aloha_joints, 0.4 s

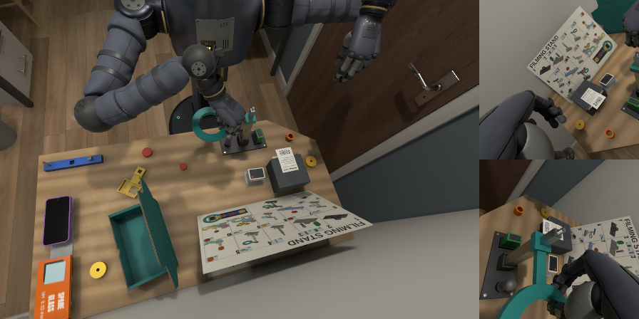R joints 79 28 -58 123 71 -95 24, 435 -29 195, 12 -17 -98, 53 85 -8, 10, tips 14 32 124, 23 55 125, 7 58 125, -10 43 56, -22 41 51. L joints 115 79 -67 123 105 -94 29, 380 300 333, 0 0 -100, -94 34 0, 37, tips 15 -21 124, 24 -72 126, 6 -73 126, -10 -40 66, -21 -39 59. Torso joints 576. Base. Camera 750 -140 784, -33 20 -92, 24 96 12
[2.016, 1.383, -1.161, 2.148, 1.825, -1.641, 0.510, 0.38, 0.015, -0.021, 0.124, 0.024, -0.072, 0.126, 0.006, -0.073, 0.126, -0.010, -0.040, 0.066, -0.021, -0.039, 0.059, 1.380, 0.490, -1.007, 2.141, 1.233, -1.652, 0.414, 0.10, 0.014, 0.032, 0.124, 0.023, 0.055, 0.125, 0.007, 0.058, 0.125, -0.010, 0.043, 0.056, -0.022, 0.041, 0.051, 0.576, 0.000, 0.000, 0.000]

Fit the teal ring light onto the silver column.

[2.015, 1.382, -1.161, 2.148, 1.825, -1.641, 0.510, 0.38, 0.015, -0.021, 0.124, 0.024, -0.071, 0.125, 0.006, -0.072, 0.125, -0.010, -0.040, 0.066, -0.022, -0.039, 0.059, 1.379, 0.488, -1.011, 2.141, 1.228, -1.654, 0.416, 0.00, 0.018, 0.056, 0.115, 0.021, 0.043, 0.120, 0.006, 0.046, 0.120, -0.010, 0.043, 0.056, -0.021, 0.041, 0.051, 0.575, 0.000, 0.000, 0.000]
